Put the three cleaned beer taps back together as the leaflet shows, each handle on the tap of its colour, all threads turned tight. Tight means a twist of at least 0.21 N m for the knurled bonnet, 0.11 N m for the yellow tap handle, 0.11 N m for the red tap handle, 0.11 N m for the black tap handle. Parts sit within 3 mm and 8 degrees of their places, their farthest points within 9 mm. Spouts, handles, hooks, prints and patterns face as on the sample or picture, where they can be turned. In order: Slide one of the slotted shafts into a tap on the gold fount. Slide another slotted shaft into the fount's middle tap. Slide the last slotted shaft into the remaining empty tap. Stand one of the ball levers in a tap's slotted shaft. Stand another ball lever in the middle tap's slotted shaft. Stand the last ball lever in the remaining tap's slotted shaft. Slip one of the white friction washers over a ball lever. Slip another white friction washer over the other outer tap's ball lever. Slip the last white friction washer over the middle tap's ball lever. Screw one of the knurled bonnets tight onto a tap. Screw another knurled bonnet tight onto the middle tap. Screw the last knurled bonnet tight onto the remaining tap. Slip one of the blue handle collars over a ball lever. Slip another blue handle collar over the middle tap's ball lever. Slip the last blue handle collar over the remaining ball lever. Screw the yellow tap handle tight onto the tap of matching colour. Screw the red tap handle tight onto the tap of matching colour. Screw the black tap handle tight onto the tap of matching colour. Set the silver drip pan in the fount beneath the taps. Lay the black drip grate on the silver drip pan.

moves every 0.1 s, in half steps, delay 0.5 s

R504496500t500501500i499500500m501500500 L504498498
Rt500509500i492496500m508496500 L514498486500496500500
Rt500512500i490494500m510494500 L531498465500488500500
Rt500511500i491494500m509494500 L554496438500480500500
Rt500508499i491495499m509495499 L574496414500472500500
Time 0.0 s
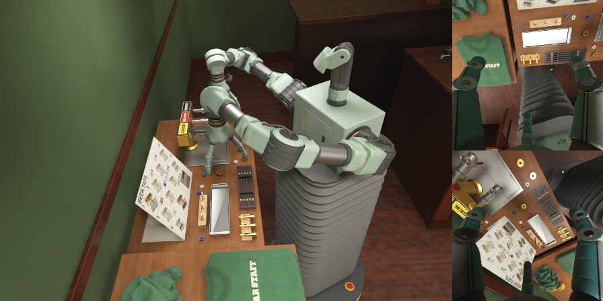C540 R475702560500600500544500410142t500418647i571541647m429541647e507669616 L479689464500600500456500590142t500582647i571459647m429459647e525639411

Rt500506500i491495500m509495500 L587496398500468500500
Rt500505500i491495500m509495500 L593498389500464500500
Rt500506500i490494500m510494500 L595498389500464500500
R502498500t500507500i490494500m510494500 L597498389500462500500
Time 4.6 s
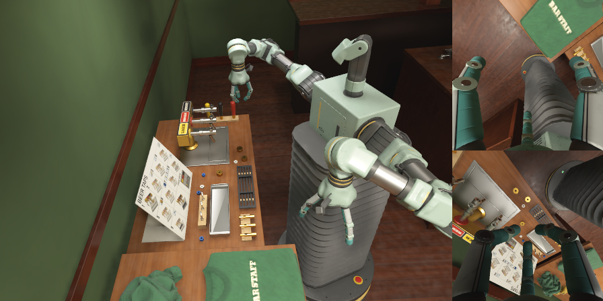C540 R497701580501600501536500407029t500477647i520512647m480511647e534668634 L557689392501600501402501520142t500582647i571459647m429459647e616655364

hold
hold
hold
hold
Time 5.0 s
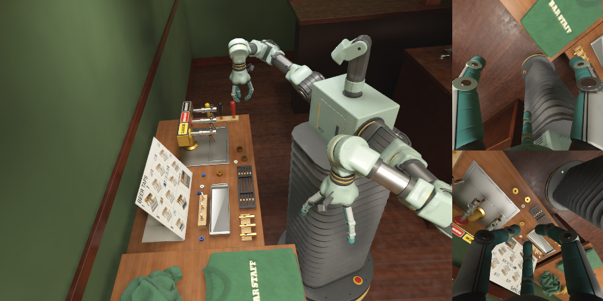C540 R499701581500600500536500407029t500477647i520512647m480511647e535670635 L560688394500600500402500521142t500582647i571459647m429459647e617655363

hold
R498508484500490502500
R489522462500480502500
R484540434500466502500
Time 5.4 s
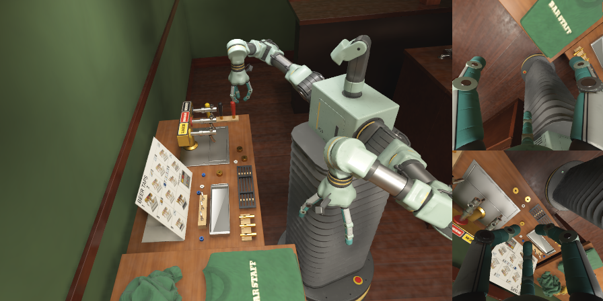C540 R498701580501600500536500407029t500477647i520512647m480511647e534669635 L558689393501600500402500521142t500582647i571459647m429459647e617655363

R482550416500458502500 L500500498
R483556404500452504500
R485560400500450504500
R487562398500448504500
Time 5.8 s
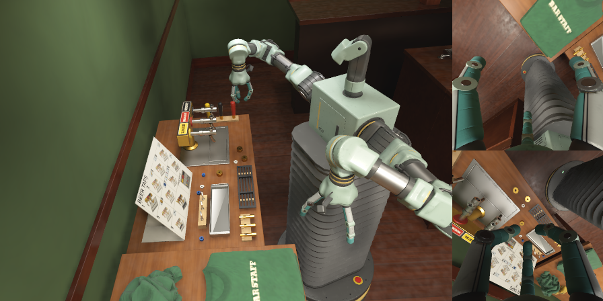C540 R498702580500600500538500407029t500477647i520512647m480511647e534669635 L559688393500600500402500521142t500582647i571459647m429459647e617655363

R489562398498448504500
R489562398498448504500
R491562398500448504500
R493564398500448504500
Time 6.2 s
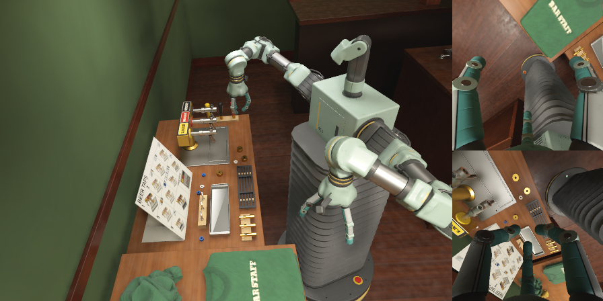C540 R495710567498600501558502419029t500477647i520512647m480512647e528663630 L558688393500600500402500521142t500582647i571459647m429459647e617655363

R495564398500448504500
R497564398500448504500
R499562398502448506500
R501562398502448506500
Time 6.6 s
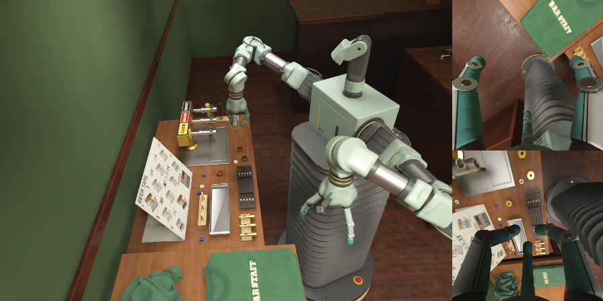C540 R492721550496600500579503439029t500477647i520512647m480512647e515657619 L559688393500600500402500521142t500582647i571459647m429459647e617655363

R501562398502448506500
R503562400502448504500
R507564400502448504500
R509564400504450504500
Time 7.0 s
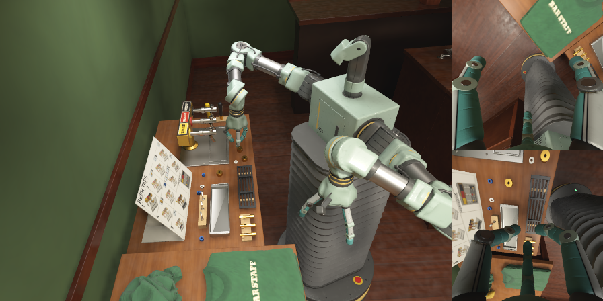C540 R491733531494600500594506468029t500477647i520512647m480512647e499657599 L559688393500600500402500521142t500582647i571459647m429459647e617655363

R511564402504450504500
R513562402504448504500e475530373
R513562402504448506500
R517562401504448506500
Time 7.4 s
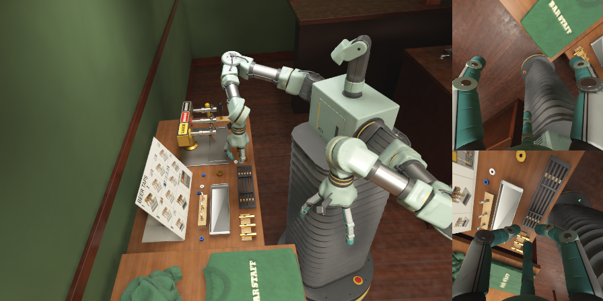C540 R492743514492600500600508497029t500477647i520512647m480512647e490661581 L559689393500600500402500521142t500582647i571459647m429459647e617655363

R519564403504448504500
R521564403504448504500
R523564405506450504500
R525564405506450506500
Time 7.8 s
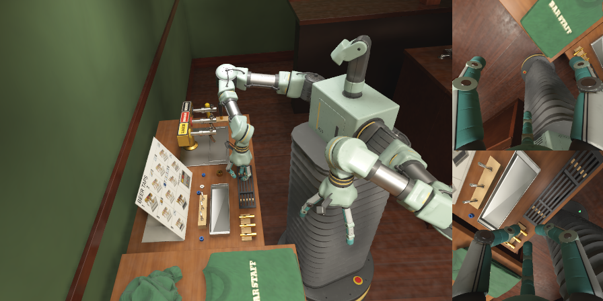C540 R493753500490599500597510522029t500477647i520512647m480512647e486665565 L559689393500600500402500521142t500582647i571459647m429459647e617655363

R529564405506450506500
R531564407506448504500
R534564411506450504500
R534558421506454504500
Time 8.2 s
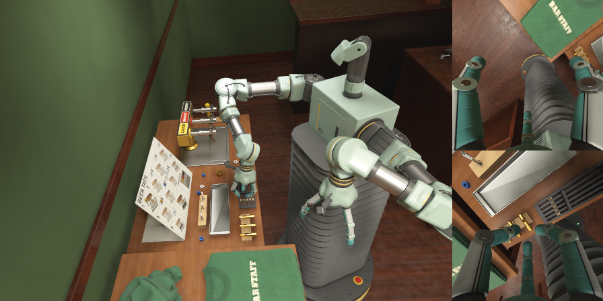C540 R496763484488599500586511549029t500477647i520512647m480512647e485670546 L559689392500600500402500521142t500582647i571459647m429459647e617655363

R532554431504460504500
R525542451504468504500
R519532467502478502500
R512518484502486502500
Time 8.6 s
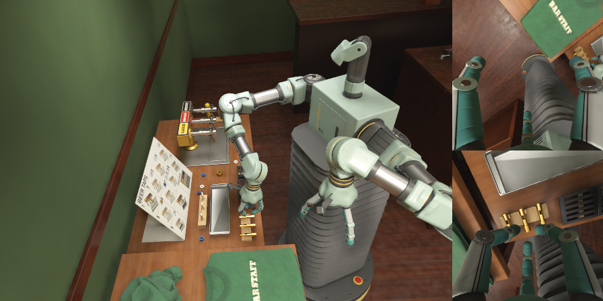C540 R501774468485599500569510572029t500477647i520512647m480512647e488678527 L559689392500600500402500521142t500582647i571459647m429459647e617655363

hold
hold
hold
hold
